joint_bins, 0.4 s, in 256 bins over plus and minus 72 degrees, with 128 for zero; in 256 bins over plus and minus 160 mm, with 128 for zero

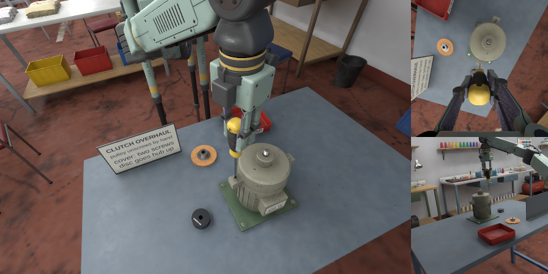R joints 29 114 -77 54 -77 114 -84, 828 0 333, 0 0 -100, 91 40 0, 31. Torso joints 617. Base. Camera 1074 -124 628, -66 16 -74, 32 95 -8

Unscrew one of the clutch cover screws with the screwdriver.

130 131 124 131 133 125 214 46 128 128 128 128
